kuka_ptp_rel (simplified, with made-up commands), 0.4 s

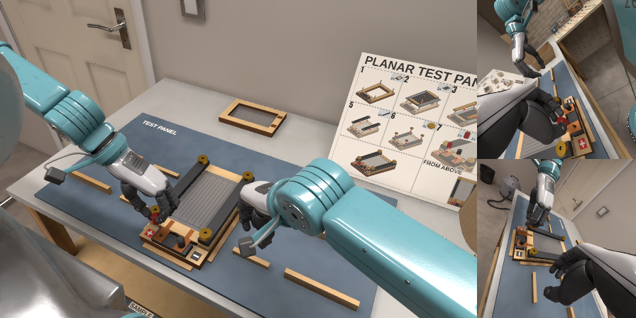R joints 121 71 -107 140 84 -51 22, 382 -181 137, 0 1 -100, 64 77 0, 26, tips 15 26 124, 24 67 126, 7 67 125. L joints 113 37 -106 134 76 -43 29, 347 21 108, 0 0 -100, -26 97 0, 12, tips 16 -36 122, 24 -63 124, 5 -62 124. Torso joints 268. Base. Camera 64 -313 614, 66 35 -67, 47 -88 0

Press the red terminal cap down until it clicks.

R: PTP_REL {A1 -0.14, A2 0.45, A3 -0.04, A4 0.56, A5 -1.22, A6 -0.07, A7 1.03}
R: GRIP(25.7)
L: PTP_REL {A1 -3.20, A2 -1.65, A3 -1.33, A4 -0.64, A5 -5.22, A6 0.01, A7 2.20}
L: GRIP(11.7)
